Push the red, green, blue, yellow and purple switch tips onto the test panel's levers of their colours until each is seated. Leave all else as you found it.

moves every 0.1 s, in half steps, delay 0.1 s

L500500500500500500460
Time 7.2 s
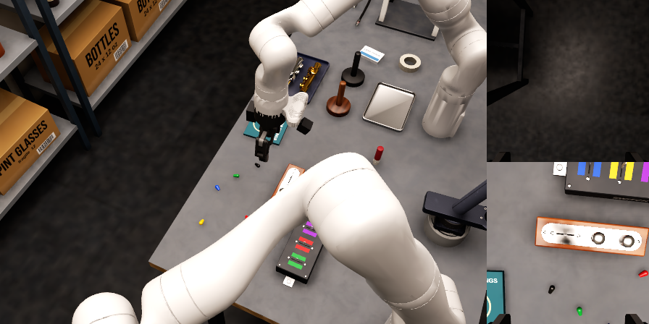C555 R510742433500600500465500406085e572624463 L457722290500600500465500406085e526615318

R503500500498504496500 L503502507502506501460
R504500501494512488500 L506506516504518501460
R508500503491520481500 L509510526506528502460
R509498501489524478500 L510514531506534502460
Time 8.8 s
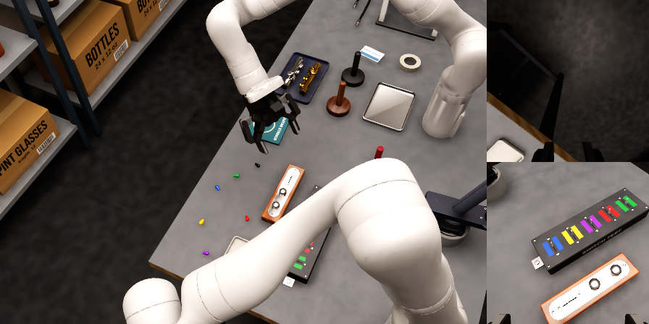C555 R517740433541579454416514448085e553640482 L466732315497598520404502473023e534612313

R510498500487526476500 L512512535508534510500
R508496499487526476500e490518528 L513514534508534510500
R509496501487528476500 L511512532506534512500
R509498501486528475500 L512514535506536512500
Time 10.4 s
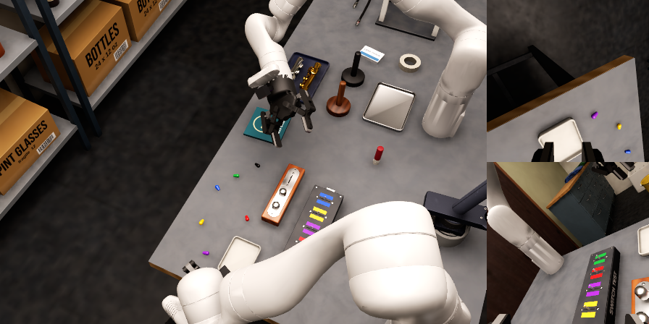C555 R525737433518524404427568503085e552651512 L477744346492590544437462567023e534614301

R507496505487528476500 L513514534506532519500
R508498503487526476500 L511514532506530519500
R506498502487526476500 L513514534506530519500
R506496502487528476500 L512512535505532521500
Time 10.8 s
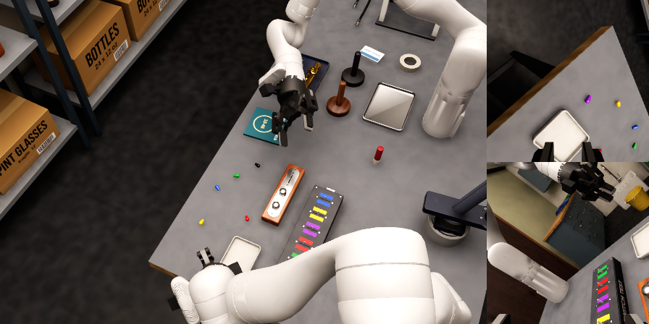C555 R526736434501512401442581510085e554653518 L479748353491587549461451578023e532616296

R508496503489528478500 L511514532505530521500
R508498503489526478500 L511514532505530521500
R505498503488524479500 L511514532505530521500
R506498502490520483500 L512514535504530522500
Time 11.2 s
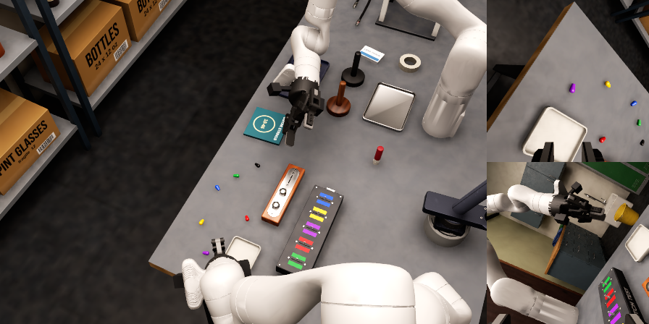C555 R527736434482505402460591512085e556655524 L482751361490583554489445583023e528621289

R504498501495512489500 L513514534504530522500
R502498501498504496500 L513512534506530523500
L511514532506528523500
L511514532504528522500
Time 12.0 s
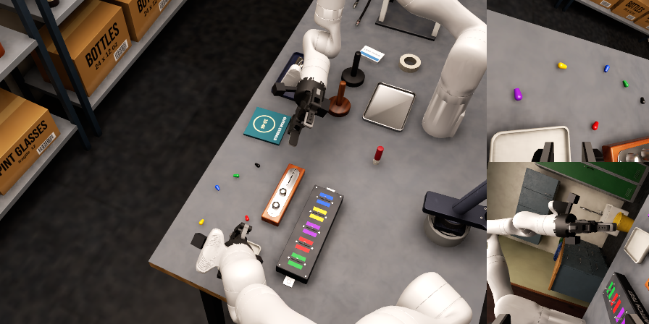C555 R528735435475503403467594511085e557657527 L487757376488576564546447571023e514637275

L513514534504526525500
L513512534503526527500
L513512534503526527500
L513514534503526527500
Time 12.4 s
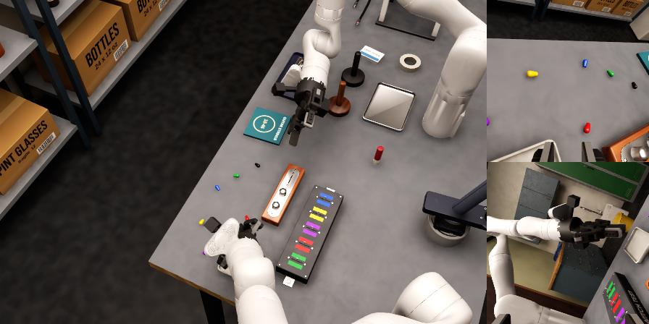C555 R528735435475503403467594511085e557657527 L490760384487572569569457558023e506646273

L510514534505524528500
L513514534505524528500
L511514532502524528500
L511514532502524528500
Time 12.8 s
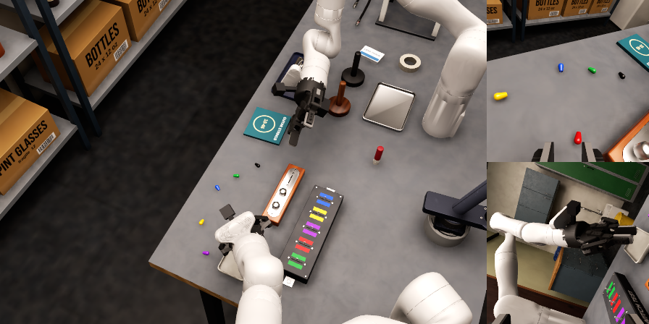C555 R528735435475503403467594511085e557657527 L492763391486567573587472542023e497656274

L511514532502524528500
L513514534504522529500
L513512531503520527500
L510510524502516521500
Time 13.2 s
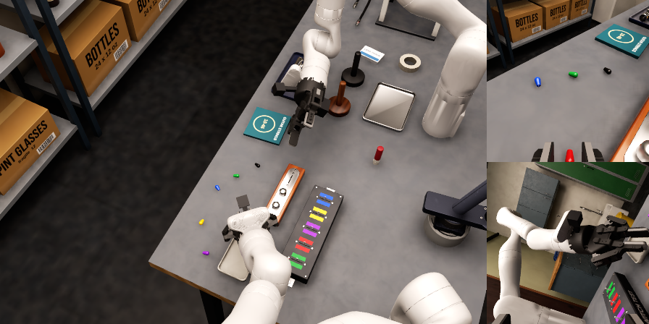C555 R528735435475503403467594511085e557656527 L495766399486562577597492525023e490663280

L504506515501510513500
hold
hold
L500502500
L500516500500494500500
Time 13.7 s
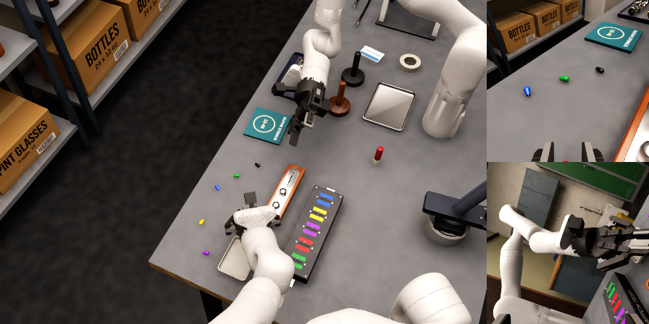C555 R528735435475503403467594511085e557656527 L496767401485560578598500518023e486667284

L497532500500490500500
L499536502500492500500
L498530499
L501522498500498500500
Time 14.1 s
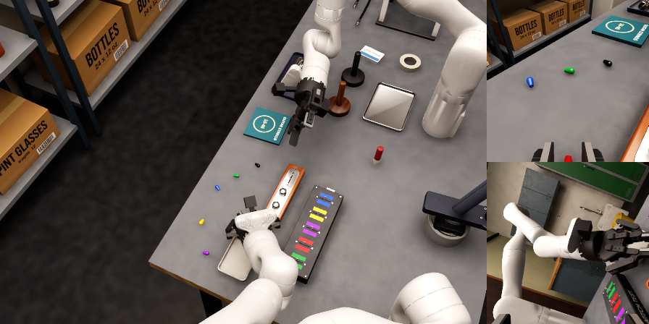C555 R528735435475503403467594511085e557657527 L496773401482560578597500523023e483673287

L500514500
hold
hold
L500504500500500500477
hold
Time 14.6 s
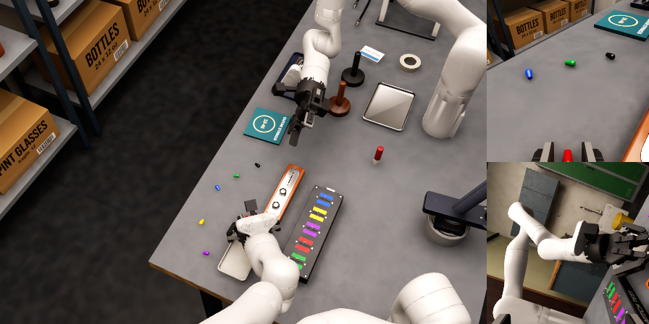C555 R528735435475503403467594511085e557657527 L496776401481560578597500524023e481677287

hold
hold
hold
hold
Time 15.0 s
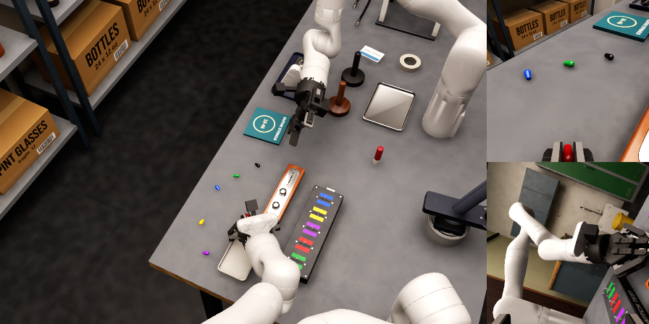C555 R528735435475503403467594511085e557657527 L496776401481559578597500524009e481678287

hold
hold
L498492499
L497476500
L504442508504506501500
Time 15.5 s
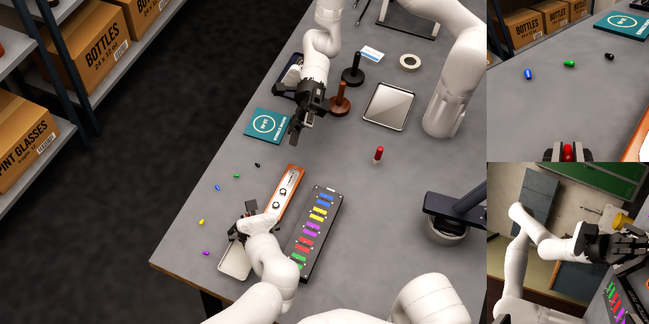C555 R528735435475503403467594511085e557657527 L496775401481560578597500524008e481676287

L510416517509512501500
L519412533512516501500
L528420547512516501500
L535428559512516501500
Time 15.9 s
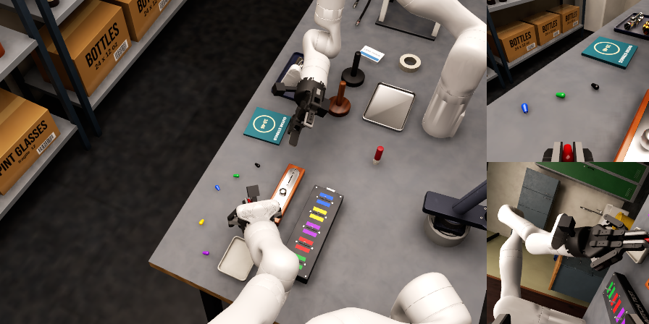C555 R528735435475503403467594511085e557657527 L498760405486556582599499517008e488665283

L538432564512516501500
L539434566512516501500
L537436565513516499500
L536438567513516499500
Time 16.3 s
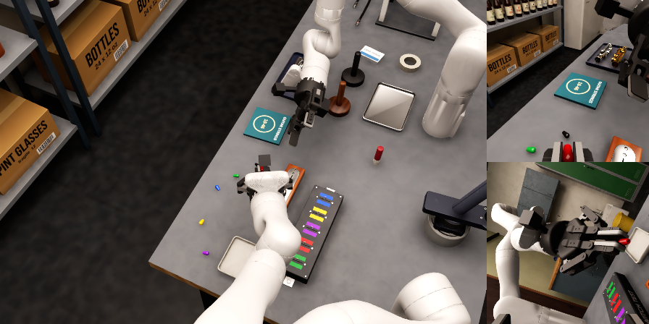C555 R528735434475503403467594511085e557657527 L506744419496549587600499505008e488659289

L535440569513516502500
L528450568512514501500
L520460565510512500500
L514472556
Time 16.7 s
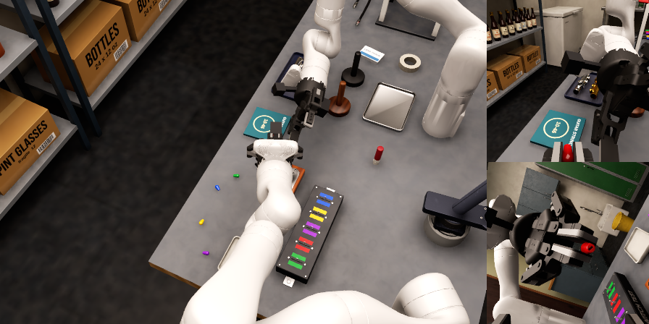C555 R528735435475503403467594511085e557657527 L513731434506541591600500494008e486658298

L506482543e494498540
L501492523502500501500e495500521
L500498507e498502506
Le500502500
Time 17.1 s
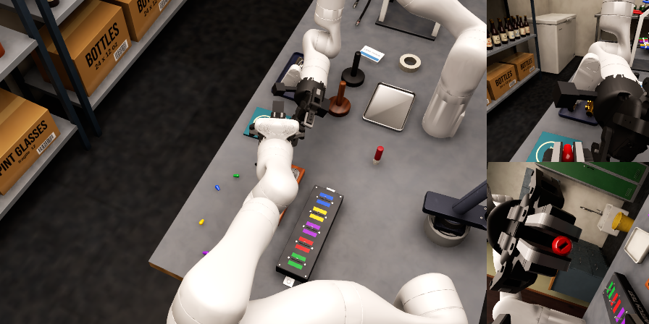C555 R528735435475503403467594511085e557657527 L515727444509538592600500490008e484658305

L501500498
hold
hold
hold
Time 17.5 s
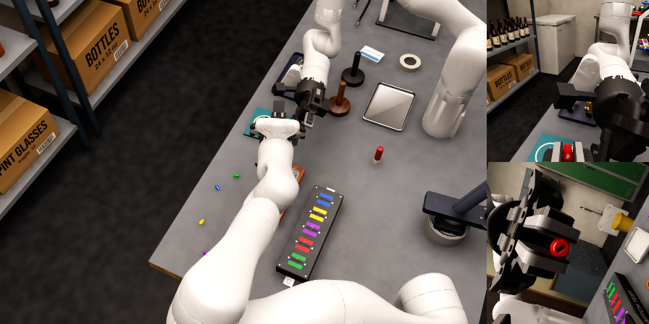C555 R528735435475503403467594511085e557657527 L515727444509538592600500490008e484659305

L498506482
L496512463497500500500
L497518456488506506500
L501518457478512514500
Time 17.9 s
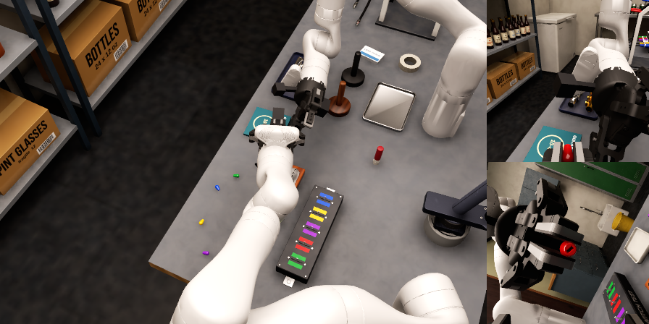C555 R528735435475503403467594511085e557657527 L515729438509540591599501490008e485659301

L504520456471514516500
L507520456470516515500
L508520457470516515500
L511520456470514518500
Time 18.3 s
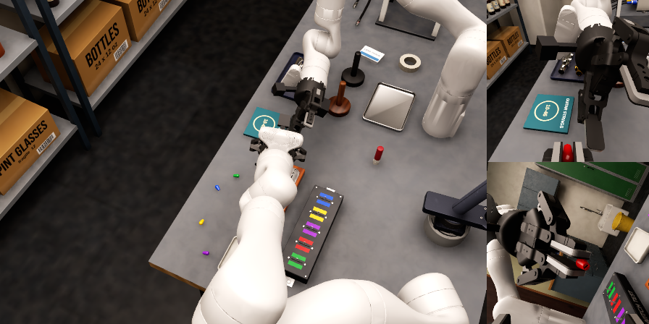C555 R528735435475503403467594511085e557657527 L516733429512559580597510478008e495644300

L514520459470514518500
L514520459470514518500
L514518459471516516500
L514520459470516515500
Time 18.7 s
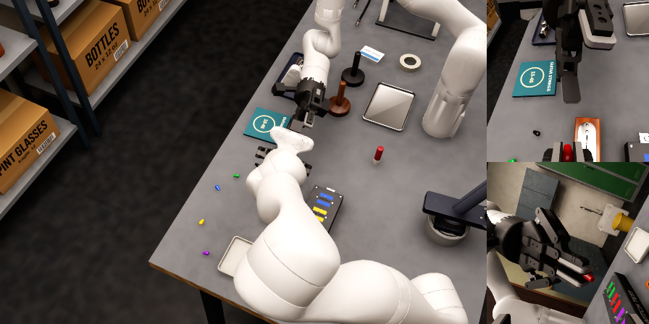C555 R528735435475503403467594511085e557657527 L519738419511576564592516464008e509628306

L514520459470514515500
L514520459470514518500
L514518459470514518500
L514518459470514518500
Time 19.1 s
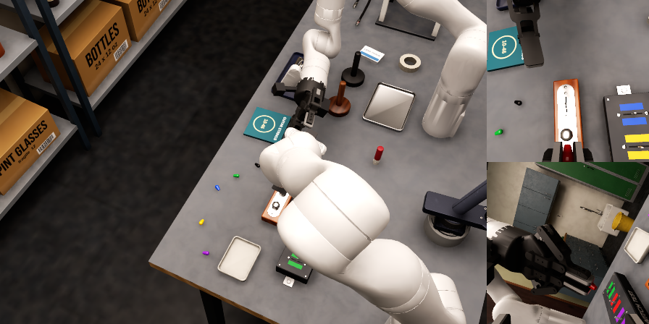C555 R528735435475503403467594511085e557657527 L522742410507589544585518450008e521618316

L513518458471514516500
L514518456471514516500
L515518457470514518500
L514518459470514518500
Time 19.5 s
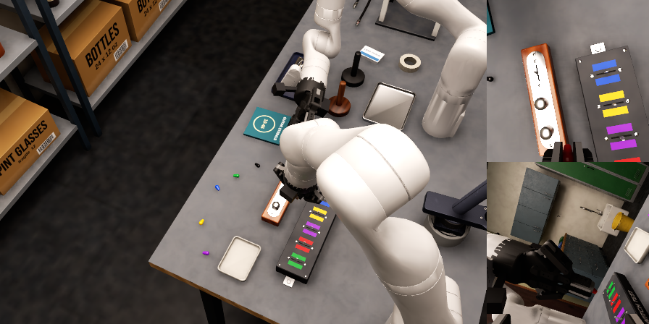C555 R528735435475503403467594511085e557657527 L525746400499597523577516438008e532613326

L513518458470514518500
L515518457470516518500
L515520457471516516500
L513522460471514516500
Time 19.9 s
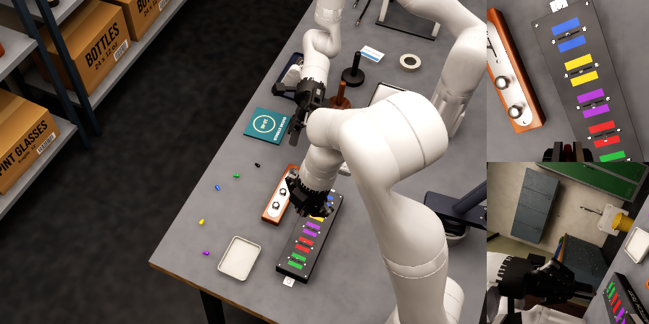C555 R528735435475503403467594511085e557657527 L528750391487599502567511426008e539611337

L514526463470514518500
L511528466470514518500
L508532474474514516500
L507534483478512514500
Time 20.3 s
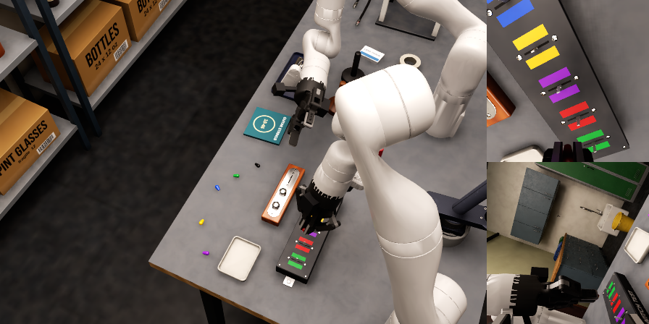C555 R528735435475503403467594511085e557657527 L530756383474595483558502419008e540614352

L506528492486508510500
L504520498
L503514500
L500508500
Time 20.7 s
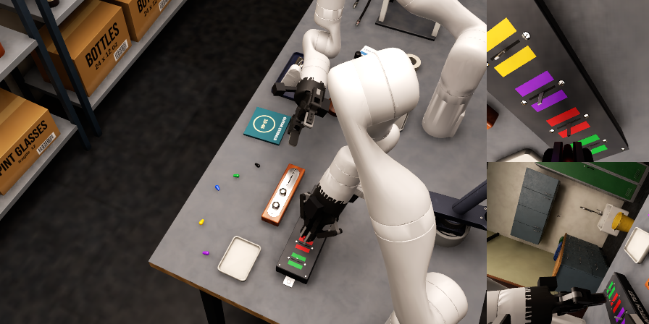C555 R528735435475503403467594511085e557657527 L531761382467592477554498416008e540620365

hold
hold
hold
L503506500
L504510498500498497500
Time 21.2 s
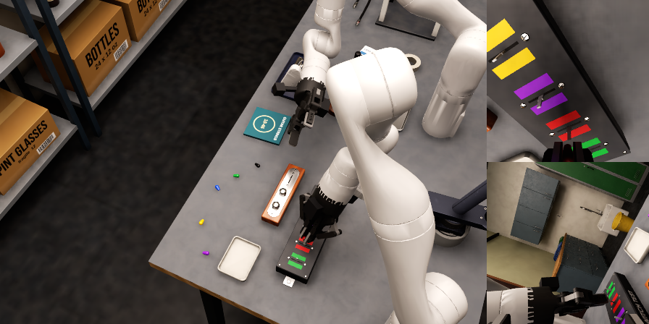C555 R528735435475503403467594511085e557657527 L531762382468592477554498416008e539620366

L502510497
L500506500
L500506500
hold
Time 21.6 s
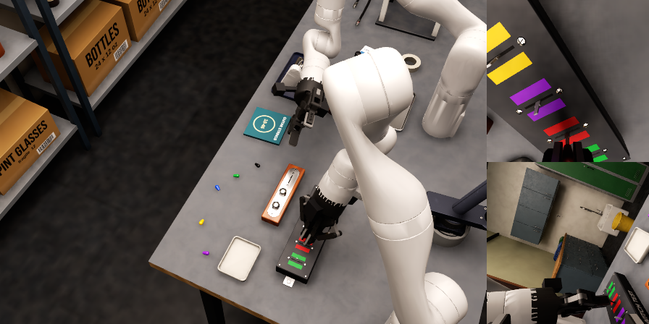C555 R528735435475503403467594511085e557657527 L531764381469592477555497416008e538621367

hold
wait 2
L501506498
L501508498
L501510498500500500500
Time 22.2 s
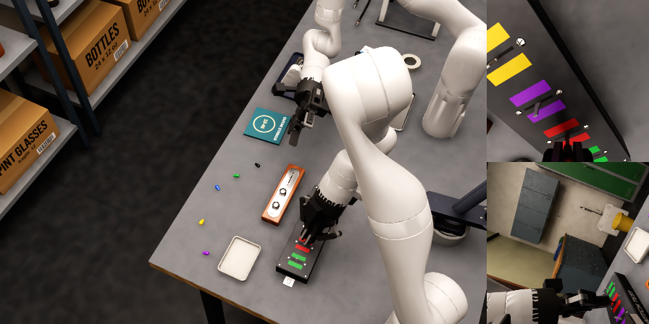C555 R528735435475503403467594511085e557657527 L531764381469592477555497416008e538621367

L502512497
L502514497
L501516496
L501516496
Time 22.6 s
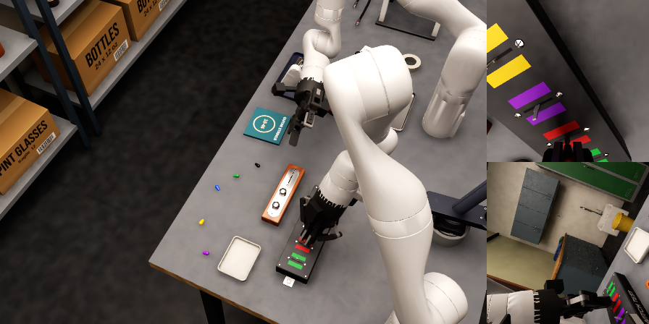C555 R528735435475503403467594511085e557657527 L531765381468592477555498416008e539622368

L502512497
hold
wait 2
L501508498
L501506498
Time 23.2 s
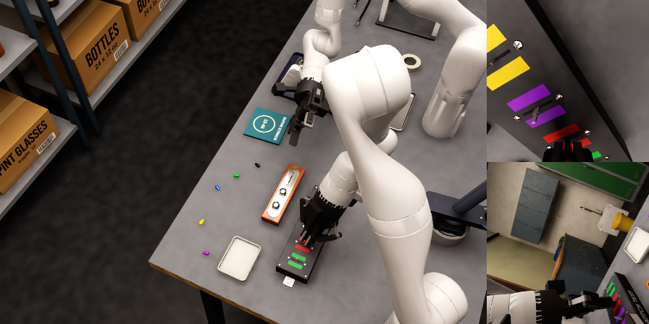C555 R528735435475503403467594511085e557657527 L531766381468592477555498416008e539622369

L501504498
L500502500
L500500500
hold
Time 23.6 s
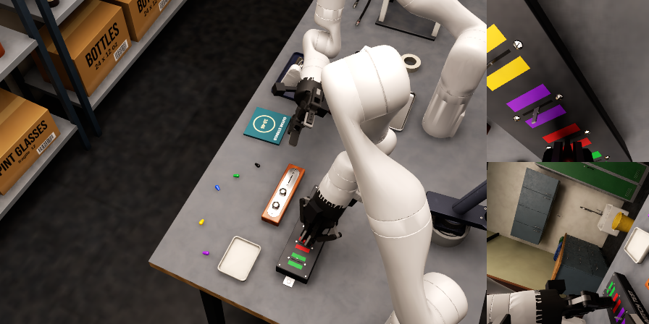C555 R528735435475503403467594511085e557657527 L531766381468592477555497416008e538622369

hold
L500498500500500500515
hold
hold
hold
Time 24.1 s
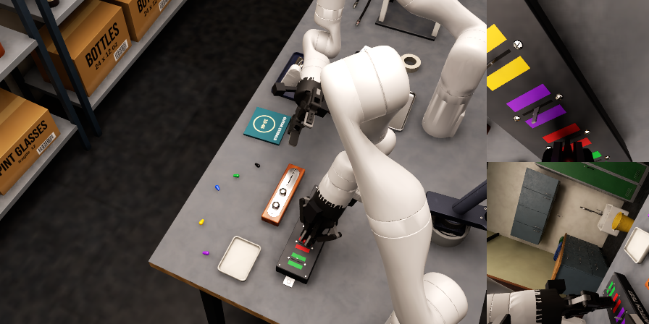C555 R528735435475503403467594511085e557657527 L531766381469592477555497416015e538622369

L500500500
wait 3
R520486517494492498500 L500484500
R543472533488482499500 L498468503502498501500
R558464546484474498500 L491466513510486502500
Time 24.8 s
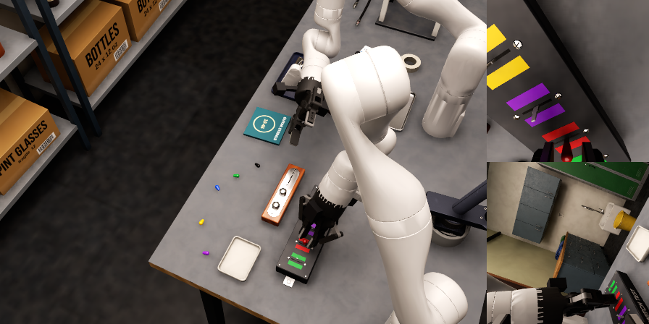C555 R530734436478501403467594508085e557657528 L531764381469592476555497416024e539621368

R568456550481468496500 L486474520517476504500
R570454554481468496500 L480482525521470505500
R570454554481468496500e507510517 L478490528523470506500
R571454555480466498500 L477494530523470506500
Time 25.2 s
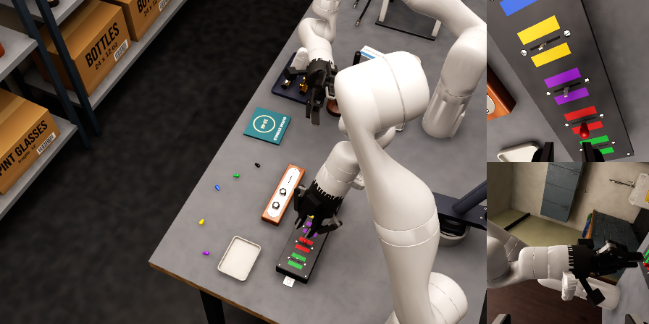C555 R544725446498489401469595490085e562657535 L528758385469593482567508426024e541617360

R570454554480466498500 L478496531523470506500
R558462546482470497500e516520533 L478500531523470506500
R545472534487478498500e517520534 L478502531523470506500
R526484518491486499500e507514517 L478500531523470506500
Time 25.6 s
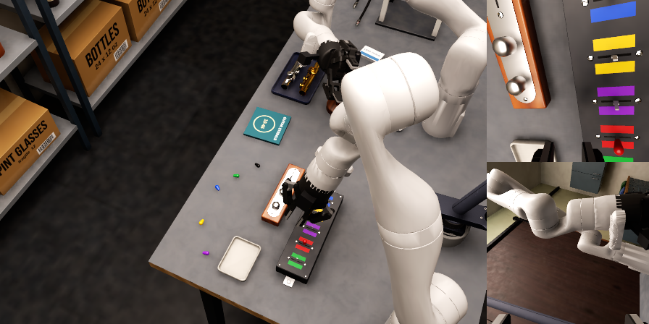C555 R558715458519476405476593471085e565659540 L523758392468594491581523447024e543615358

L477500530523470506500
L477502530523470506500
L478502531523470506500
L478500531523470506500
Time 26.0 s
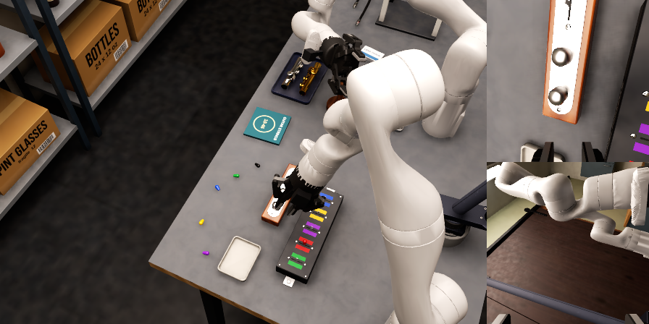C555 R562713460525472407478592467085e566661542 L518758399465594499590533472024e545615360

L478500531524470507500
L477502530524470507500e534502524
L479502529523472506500e549502532
L477500530523472506500e555504536
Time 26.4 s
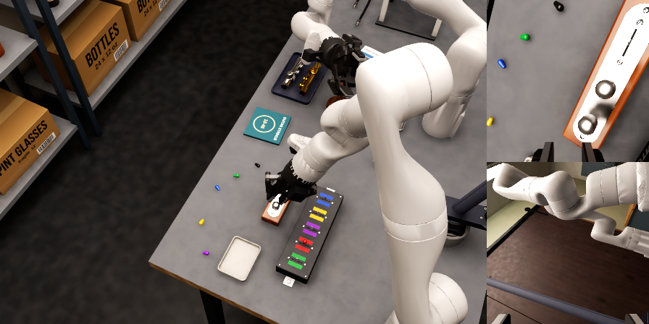C555 R562713460525472407478592466085e565661542 L513758406460591506592540501024e549616364

L477500530523470506500e562508541
L477500530521470508500e565512546
L478498531523470509500e573518549
L478498531523470509500e575524550
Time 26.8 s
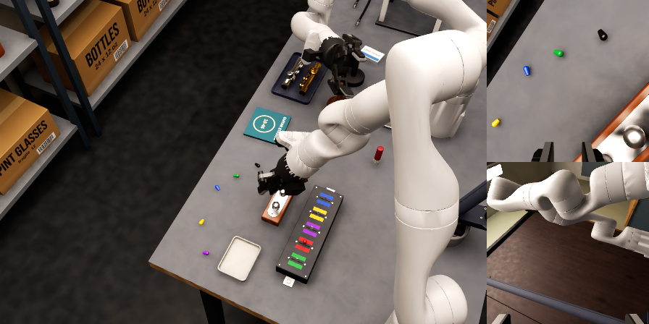C555 R562713460525472407478592466085e565661542 L508759412454588511587541528024e561618373

L478498531523470506500e568528550
L475500532523470506500e562532548
L475500532521470508500e557536547
L477500530521470508500e557538547
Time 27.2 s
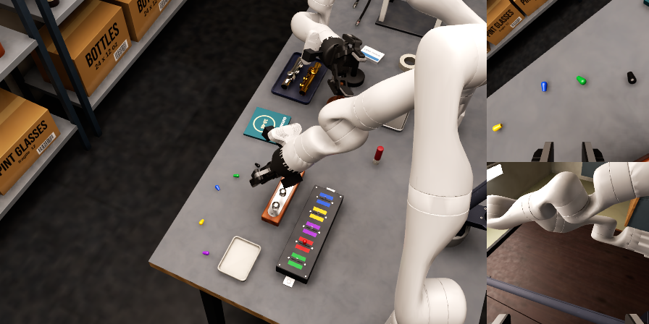C555 R562713460525472407478592466085e565661542 L502759419447584515575538555024e575623383

L477500530523470509500e554540545
L477502530521470508500e546542542
L476502534524468507500e543546543
L477504530523468506500e536544540
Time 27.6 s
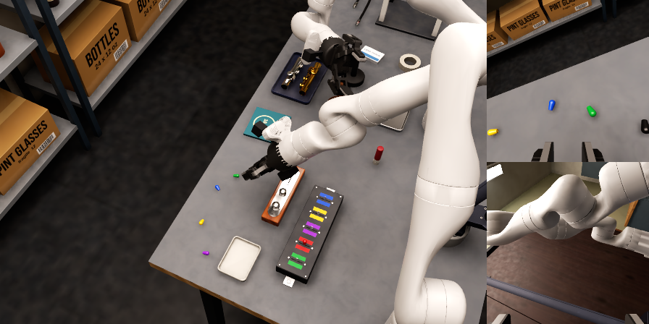C555 R562713460525472407478592466085e565661542 L497759426440578515558530576024e585631393

L476506527521470508500e532546537
L479510529521470508500e530548538
L480516525523470506500e527552538
L485524518523470506500e530558538
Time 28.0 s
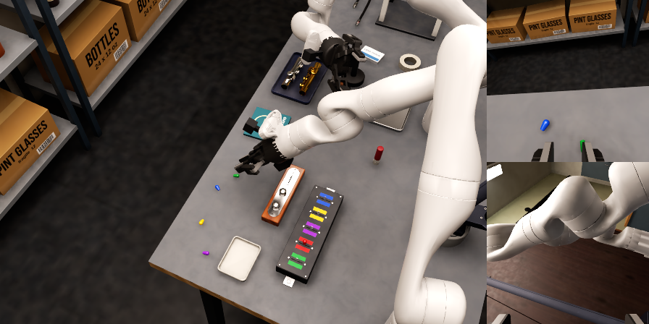C555 R562713460525472407478592466085e566661542 L492761432432573512536518592024e591641401

L489528512521470508500e534564539
L494526508518476505500e534558531
L497522500514482505500e527544521
L500514500508490503500e515524510
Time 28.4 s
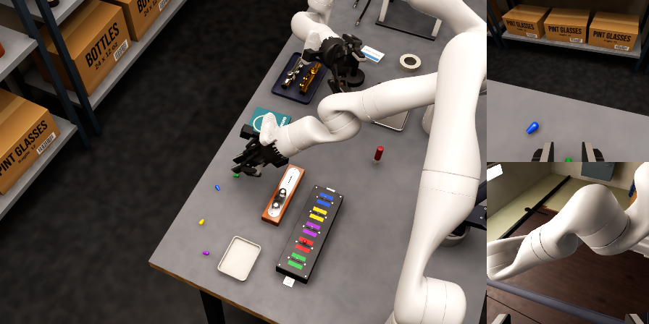C555 R562713460525472407478592466085e565661542 L490766435427568508514503599024e597653409

hold
hold
hold
L501514498500504500500
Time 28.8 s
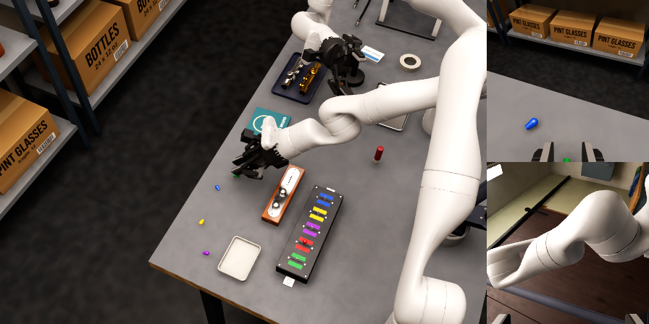C555 R562713460525472407478592466085e566661542 L489768435426567507510500600024e599657410

L501530498500506500500
L501534496
L500526500500502500500
L500520500
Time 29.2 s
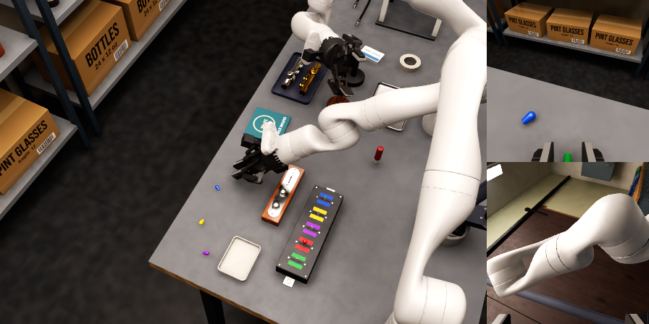C555 R562713460525472407478592466085e566661542 L490773435426567509513500599024e601663413

L500512500
L500504500
L500502500
hold
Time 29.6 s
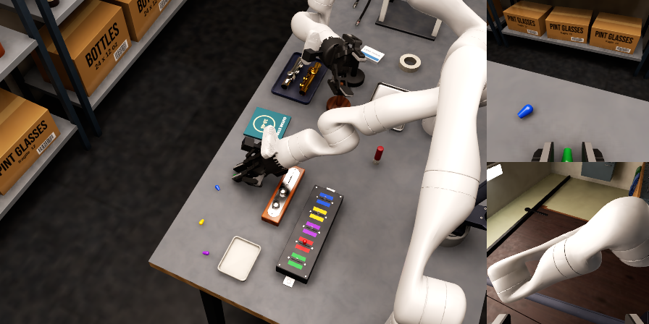C555 R562713460525472407478592466085e566661542 L490776435426567510513500599024e602666414

hold
hold
L500500497
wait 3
L499500502500500500476
hold
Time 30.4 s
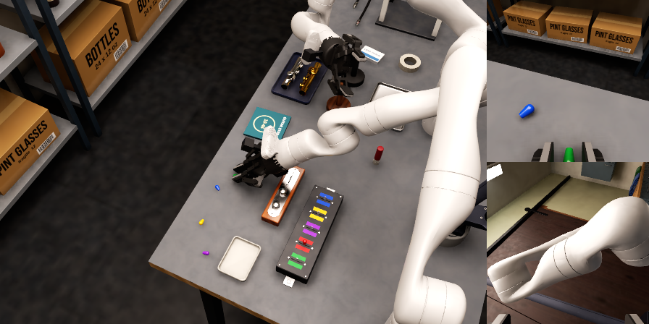C555 R562713460525472407478592466085e566661542 L490776435426567510513500599024e602666414

hold
hold
hold
hold
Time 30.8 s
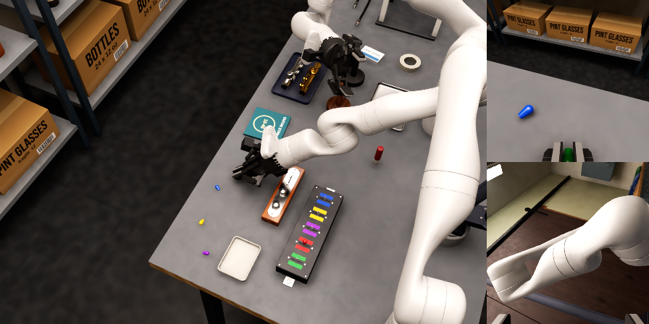C555 R562713460525472407478592466085e566661542 L490776435426567510513500599008e602666414

hold
hold
L500490503500498500500
L502472504500496500500
L510438507500510500500
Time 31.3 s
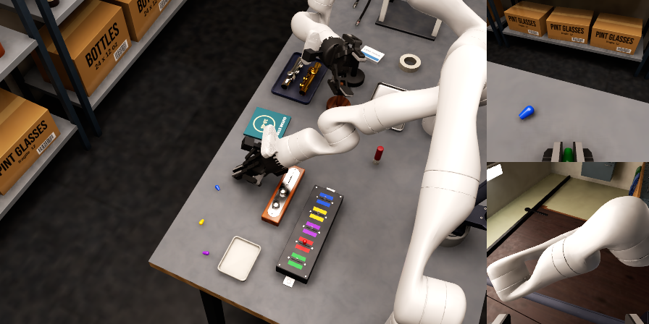C555 R562713460525472407478592466085e566661542 L490774435426567509512500599009e602665414

L523414509498526499500
L546410515500534497500
L564418520500534497500
L574426523498534499500
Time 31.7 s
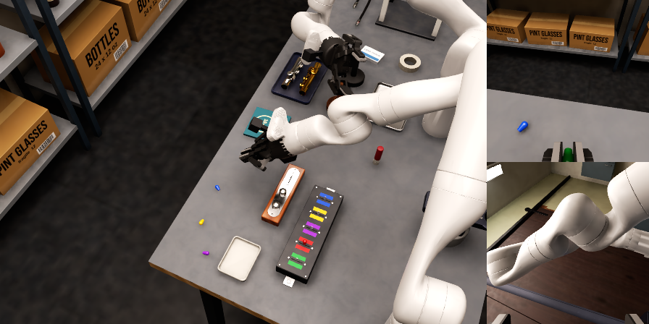C555 R562713460525472407478592466085e566661542 L497756438430568523531500595009e605649403

L578430525498534499500
L580432525500534500500
L580432525498534499500
L580434525498534499500
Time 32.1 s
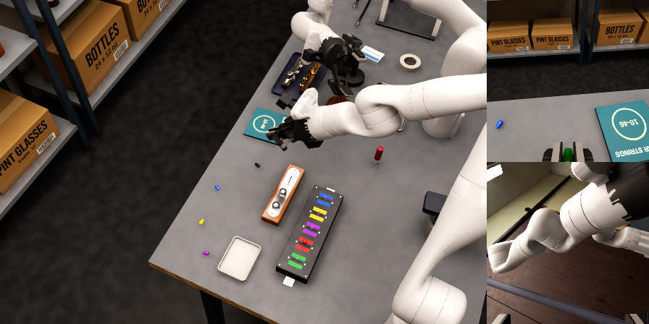C555 R562713460525472407478592466085e565661542 L515741443439569539555501584009e612633385

L580434525500534497500
L583436524500534497500
L578436525498534499500e409428400
L567442523498530499500e403444415
